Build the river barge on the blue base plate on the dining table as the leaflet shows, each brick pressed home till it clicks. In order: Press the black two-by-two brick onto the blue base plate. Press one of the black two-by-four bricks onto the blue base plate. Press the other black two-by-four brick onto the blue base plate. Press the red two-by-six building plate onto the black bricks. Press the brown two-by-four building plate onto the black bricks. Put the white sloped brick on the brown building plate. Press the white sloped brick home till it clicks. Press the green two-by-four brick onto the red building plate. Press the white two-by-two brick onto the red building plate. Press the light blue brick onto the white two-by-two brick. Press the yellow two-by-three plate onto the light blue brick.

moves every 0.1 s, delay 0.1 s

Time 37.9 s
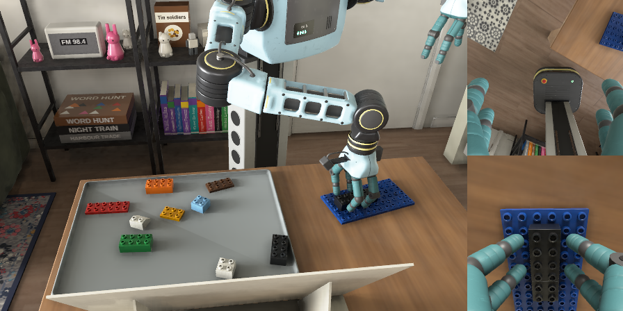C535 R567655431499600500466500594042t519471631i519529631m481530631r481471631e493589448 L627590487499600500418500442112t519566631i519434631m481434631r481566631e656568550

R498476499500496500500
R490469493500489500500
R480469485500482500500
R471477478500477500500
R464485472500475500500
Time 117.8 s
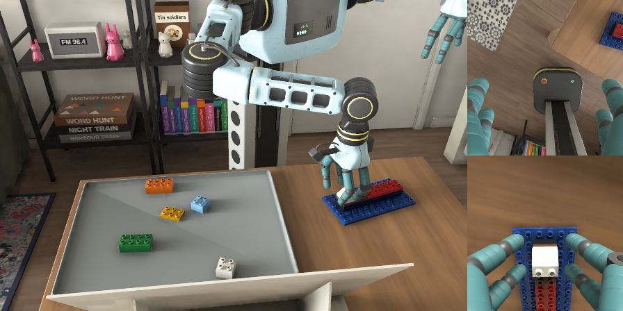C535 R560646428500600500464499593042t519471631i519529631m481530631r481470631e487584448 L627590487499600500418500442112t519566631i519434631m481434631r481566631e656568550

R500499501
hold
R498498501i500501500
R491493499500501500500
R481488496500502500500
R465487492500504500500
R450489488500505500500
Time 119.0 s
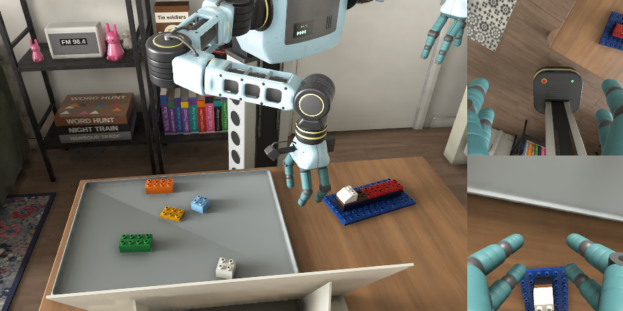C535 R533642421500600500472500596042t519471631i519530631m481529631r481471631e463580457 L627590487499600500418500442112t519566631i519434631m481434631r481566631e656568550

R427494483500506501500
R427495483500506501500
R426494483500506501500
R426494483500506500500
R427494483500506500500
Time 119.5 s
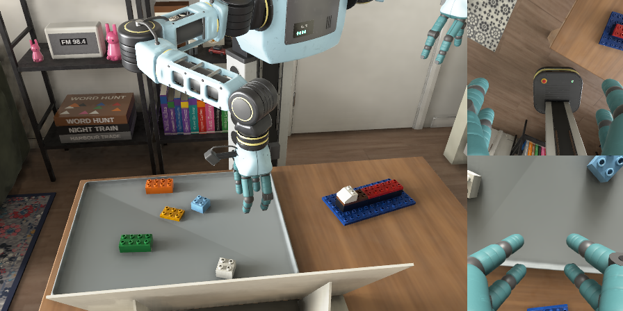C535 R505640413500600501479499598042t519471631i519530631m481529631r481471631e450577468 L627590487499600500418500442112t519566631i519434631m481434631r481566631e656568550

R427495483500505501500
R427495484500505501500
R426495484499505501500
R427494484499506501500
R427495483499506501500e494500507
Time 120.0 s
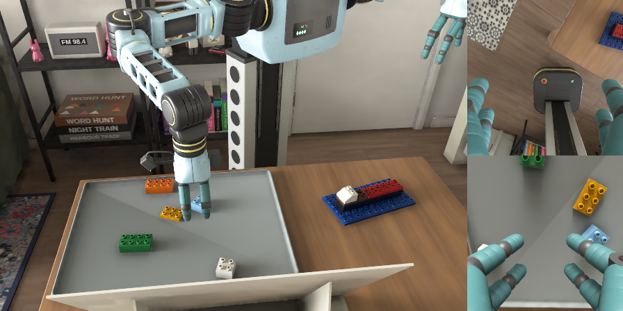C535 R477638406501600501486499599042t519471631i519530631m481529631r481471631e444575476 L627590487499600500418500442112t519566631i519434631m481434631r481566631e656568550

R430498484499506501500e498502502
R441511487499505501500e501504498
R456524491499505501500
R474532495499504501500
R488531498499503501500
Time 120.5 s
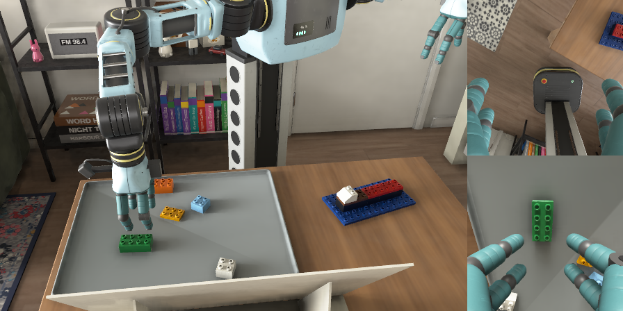C535 R453642400501600501494499600043t519471631i519530631m481529631r481471631e444576475 L627590487499600500418500442112t519566631i519434631m481434631r481566631e656568550

R496522500
hold
hold
hold
R501499501500500500500
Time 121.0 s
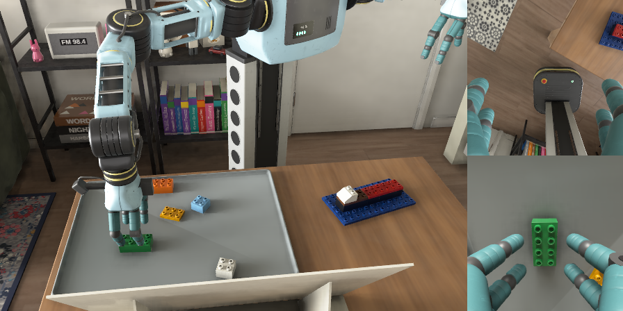C535 R451649400500600500496500600043t519471631i519530631m481529631r481471631e444576475 L627590487499600500418500442112t519566631i519434631m481434631r481566631e656568550

hold
hold
R501507501500501500500
R501515501
R500520501
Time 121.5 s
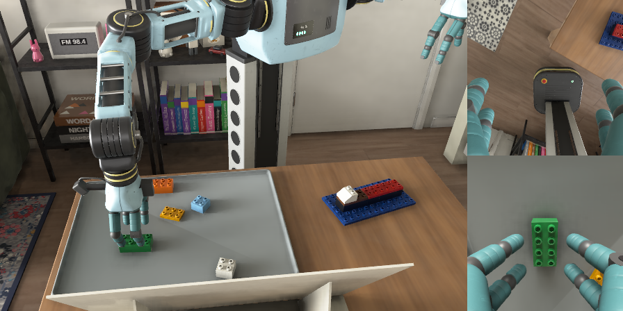C535 R451650400500600500496500600043t519471631i519530631m481529631r481471631e445577474 L627590487499600500418500442112t519566631i519434631m481434631r481566631e656568550

R500518501t500506500i500494500m500494500r500506500
R500513501t500512500i500488500m500488500r500512500
Ri500488500
Rt500503499i500495499m500494499r500505499
Rt500505497i500490496m500489496r500510496
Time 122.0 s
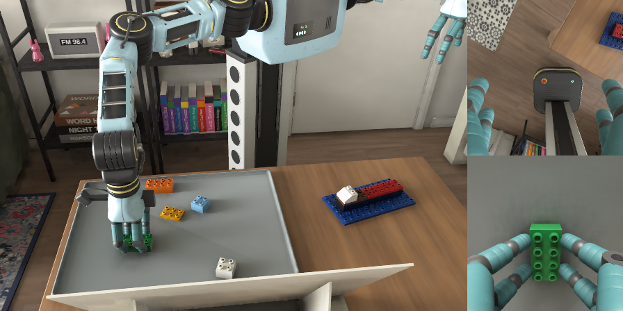C535 R451655400500600500497500600028t519478632i519523632m481522632r481478632e446577473 L627590487499600500418500442112t519566631i519434631m481434631r481566631e656568550

Rt500510496i500484494m500483494r500516494
Rm500484494
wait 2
R501488501
R503476502
R513464505500499500500
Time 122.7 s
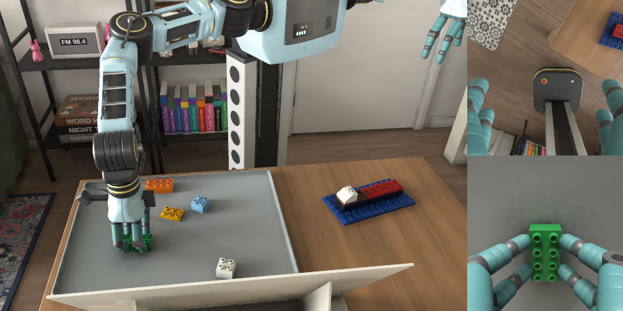C535 R451655400500600500497500600026t519479630i519522630m481521631r481478631e445577473 L627590487499600500418500442112t519566631i519434631m481434631r481566631e656568550

R526460509500497500500
R545468514500496500500
R560478517500495500500
R570488520500494500500
R575493521500494500500
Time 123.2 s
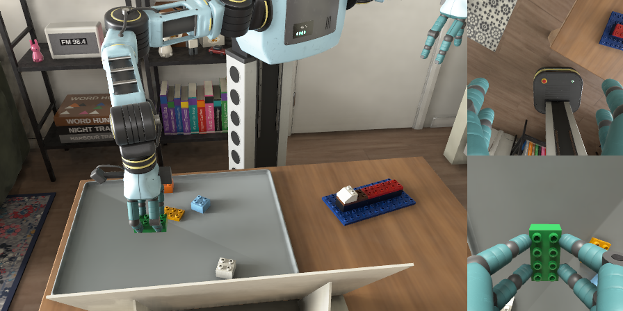C535 R465643403500600500492500600026t519479630i519522630m481521631r481478631e443575476 L627590487499600500418500442112t519566631i519434631m481434631r481566631e656568550

R576494522501494500500
R577495523501494500500
R577494522501494499500
R577495523500494499500
R577495522500494499500e523507473
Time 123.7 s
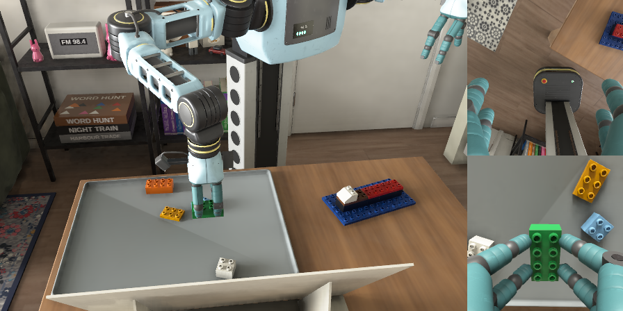C535 R494641411499600500484500599026t519479630i519522630m481521631r481478631e448577470 L627590487500600500418500442112t519566631i519434631m481434631r481566631e656568550

R577495523500494499500e528506470
R577494522500494499500e534506468
R576494522500495500500e539504467
R576494522500495500500e543505468
R576494522500494500500
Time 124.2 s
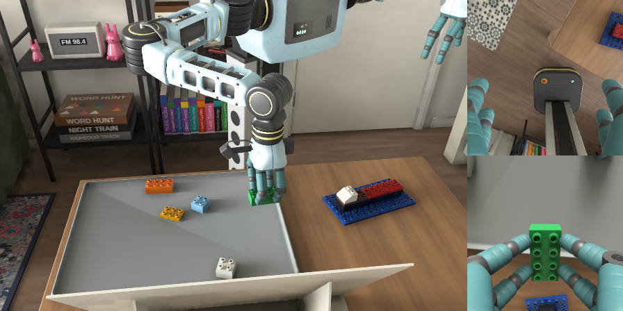C535 R523639419499600500477500597026t519479630i519522630m481521631r481478631e460579459 L627591487500600500418500442112t519566631i519434631m481434631r481566631e656568550

R576494522500494499500
R576494522500494499500
R576494522500494499500
R576495523500494499500
R575495523500494499500
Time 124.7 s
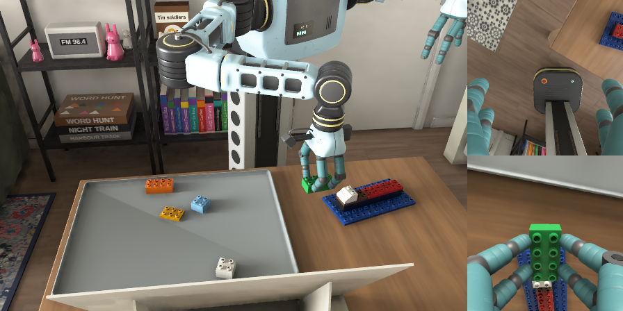C535 R553637427499600500470500595026t519479630i519522630m481521631r481478631e482581449 L627590487500600500418500442112t519566631i519434631m481434631r481566631e656568550

R573498522500495499500
R562508518500495499500
R547520514499496499500
R528528509499497499500
R514528505
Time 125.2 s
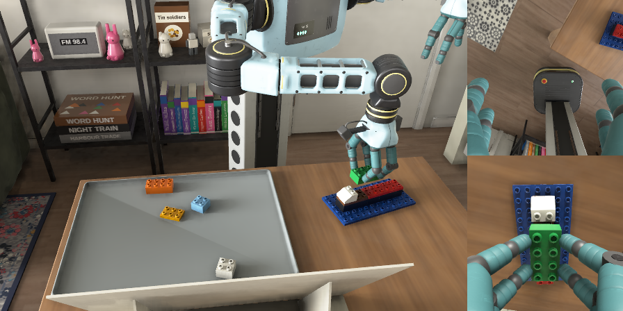C535 R577639434499600500463499593026t519479630i519522630m481521631r481478631e503584447 L627591487499600500418500442112t519566631i519434631m481434631r481566631e656568550

R504520502
hold
hold
hold
hold
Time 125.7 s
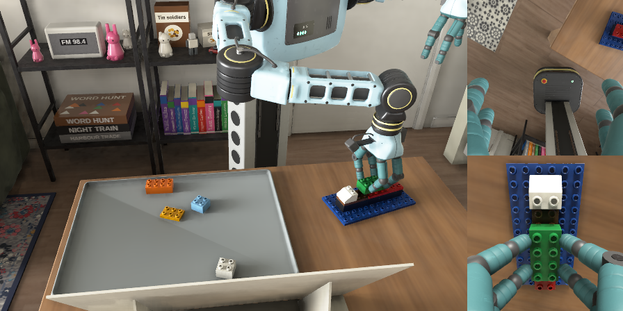C535 R580646435500600500462500593026t519479630i519522630m481521631r481478631e504586447 L627590487499600500418500442112t519566631i519434631m481434631r481566631e656568550

hold
R499501501501500500500
R499502501
R499503500
R499504500
R499505501
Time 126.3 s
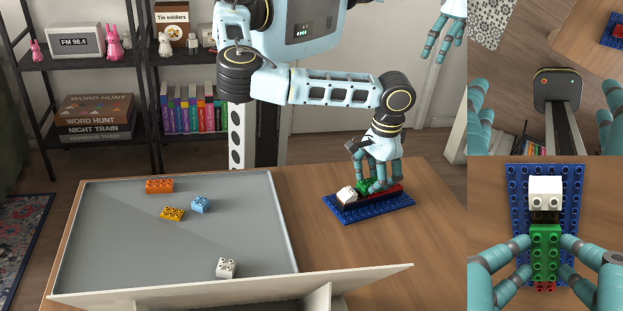C535 R579647435500600501462499593026t519479630i519522630m481521631r481478631e504586447 L627590487499600500418500442112t519566631i519434631m481434631r481566631e656568550

R499505501
hold
hold
hold
R500505501500500501500t500511497i500482494m500481493r500520493
R499509501t500518494i500472488m500471487r500529487
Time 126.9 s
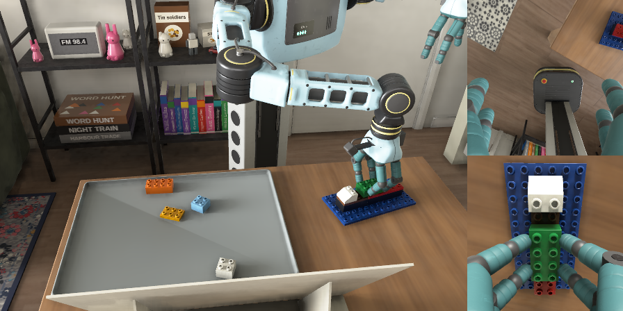C535 R579648435500600501462499593026t519479630i519522630m481521631r481479631e504587447 L627590487499600500418500442112t519566631i519434631m481434631r481566631e656568550

R499512501t500519492i500471486m500470485r500531485
R499515501t500519493i500470486
Rt500519492m500470485
R499513501
hold
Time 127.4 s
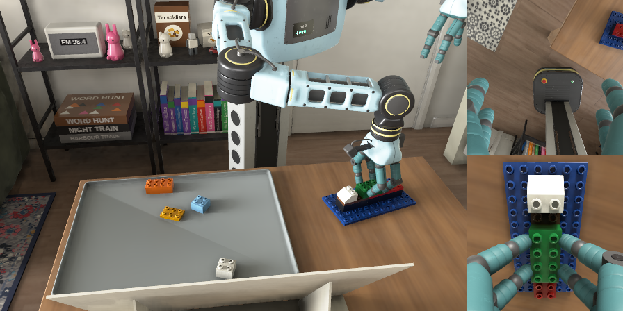C535 R579649435500600500462500593025t519480630i519521630m481520630r481479630e504587447 L627590488499600500418500442112t519566631i519434631m481434631r481566631e656568550

hold
R499506501
R499501501t500514495i500477491m500477491r500523491
R499500501t500505499i500492498m500492498r500508498
R499499501t500499500i500501500m500501500r500499500
Rt500497500i500503500m500503500r500497500
Rt500495500i500504500m500504500r500495500
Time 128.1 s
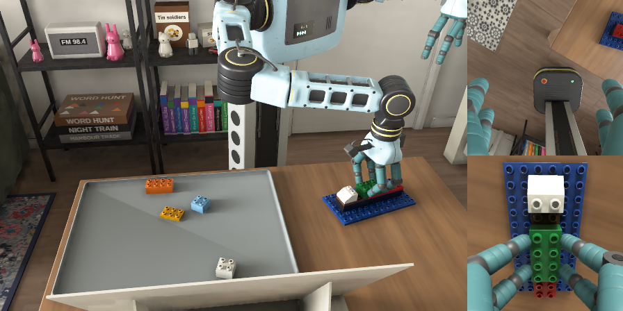C535 R579649435499600501462499593028t519478630i519523630m481522631r481478630e504587447 L627591487499600500418500442112t519566631i519434631m481434631r481566631e656568550

Rt500493500i500506500m500507500r500493500
Rt500494501
hold
hold
R499487501499499500500i500501501
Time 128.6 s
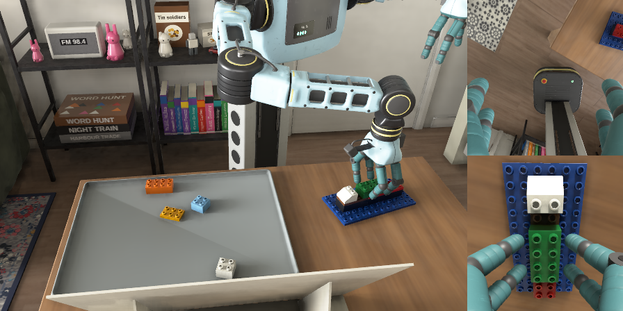C535 R579649435499600501462499593042t519471631i519529630m481529631r481471630e504587447 L627590487499600500418500442112t519566631i519434631m481434631r481566631e656568550

R497475499499497500500
R484468492500492500500
R468470482500487500500
R451480473500482500500r500500501
R440491466500480500500e453489503
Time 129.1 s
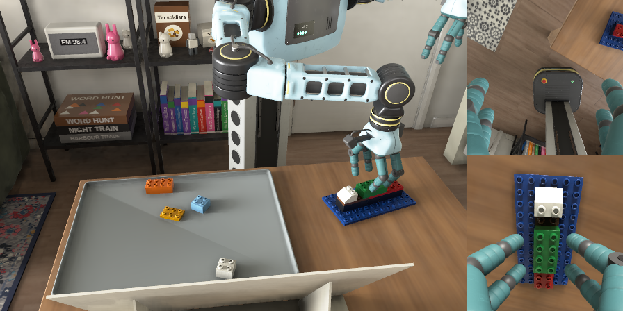C535 R574640432499600500454500589043t519470631i519530631m481530631r481470630e497583446 L627590487499600500418500442112t519566631i519434631m481434631r481566631e656568550

R434498463500479500500e449493507
R432501462500478500500e452493509
R431502462500478501500
R431503462500478501500
R431503462500478501500
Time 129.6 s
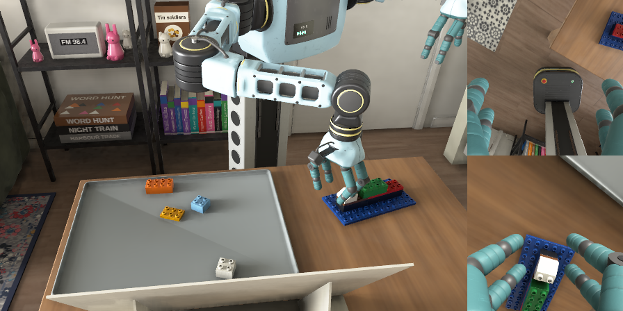C535 R549639417500600500431500572043t519470631i519530631m481530631r481470631e478581450 L627590487499600500418500442112t519566631i519434631m481434631r481566631e656568550

R431503462500478500500
R431503462499478500500
R431502462499478500500
R431502462499478500500
R432503463499479501500
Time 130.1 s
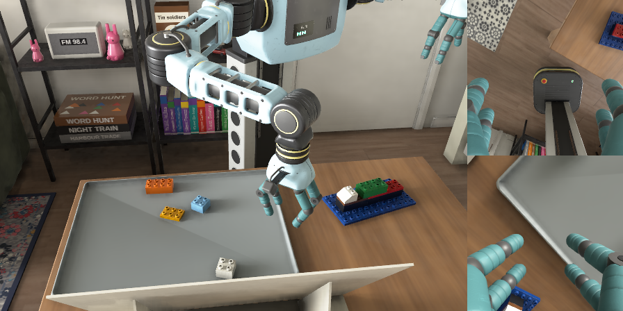C535 R523641402500600500413500549043t519470631i519530631m481530631r481470631e466580455 L627590487499600500418500442112t519566631i519434631m481434631r481566631e656568550

R436505465499480501500
R443509469499481501500
R459515478499484500500
R474520487499487500500
R488518494
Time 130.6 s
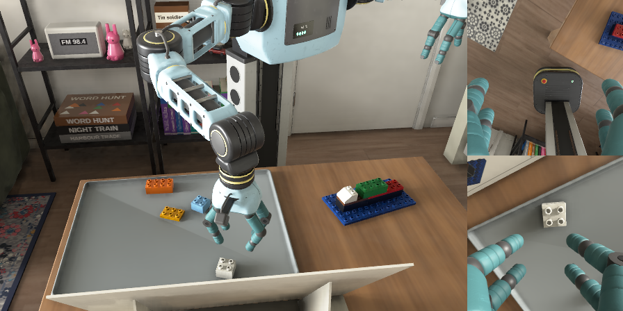C535 R501644389501600500403500526043t519470631i519530631m481530631r481470631e464581456 L627590487499600500418500442112t519566631i519434631m481434631r481566631e656568550

hold
hold
hold
hold
hold
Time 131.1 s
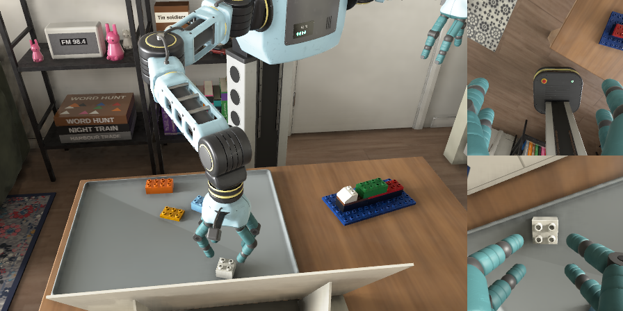C535 R499648388500600499402500521043t519470631i519530631m481530631r481470631e465582456 L627590487499600500418500442112t519566631i519434631m481434631r481566631e656568550

hold
hold
R501498502
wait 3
R500507502
R500515502501501501500
R500521502
R500520502t500506501i500493500m500495501r500506500
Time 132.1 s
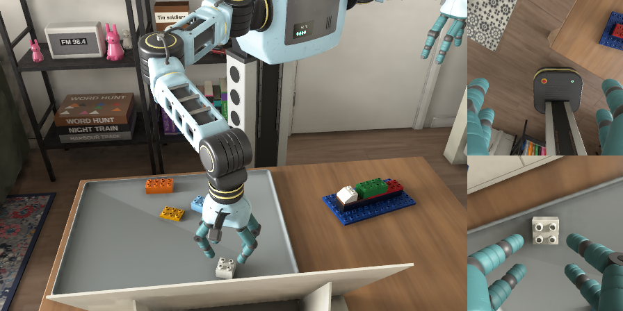C535 R499651388500600500402500522043t519470631i519530631m481530631r481470631e465583456 L627590487499600500418500442112t519566631i519434631m481434631r481566631e656568550

R500514502t500512501i500487500m500489501r500513500
R500508501t500512500m500489500
Rt500503499i500495499m500495499r500505499
Rt500506497i500490496m500492497r500508497
Rt500510496i500483494m500488495r500512495
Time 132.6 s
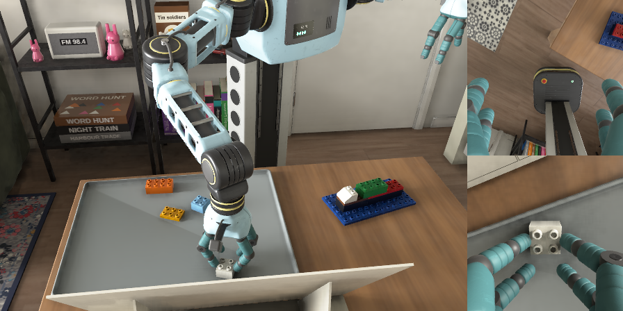C535 R499655388499600500402499522028t519478632i519522632m481520631r481481631e466584456 L627590487499600500418500442112t519566631i519434631m481434631r481566631e656568550

Rt500511496i500482493m500487495r500513494
Rt500512497i500482494m500490497r500510496
hold
Rr500502500
hold
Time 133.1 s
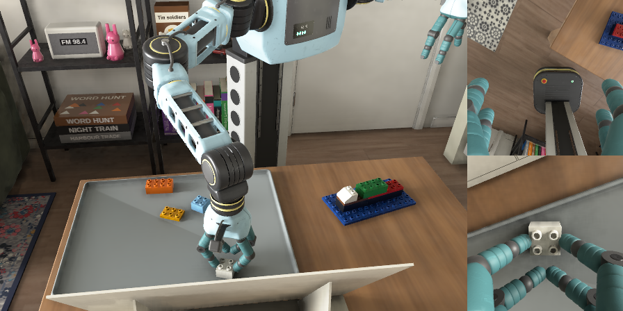C535 R499656388499600500402499522026t519479631i519521631m481507627r481493626e466584456 L627590487499600500418500442112t519566631i519434631m481434631r481566631e656568550

R500498501
R500489502
R502478502500501500500
R510465507500504500500
R521459513500509500500
R537466522500513500500e500489499
R551477528500515500500
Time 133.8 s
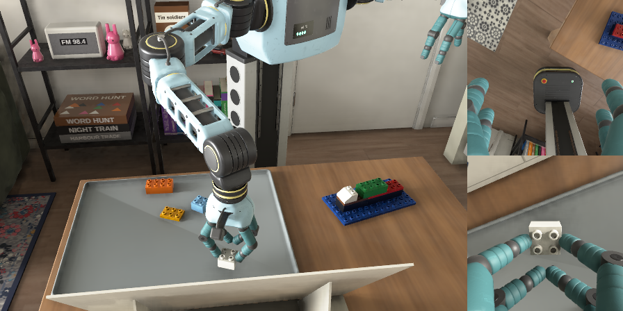C535 R502646390499600500404499527026t519479631i519521631m481507627r481493627e464581456 L627590487499600500418500442112t519566631i519434631m481434631r481566631e656568550

R560487533500516500500
R565492536501517500500
R566493537501517500500
R566493538501518499500
R566493538500517499500
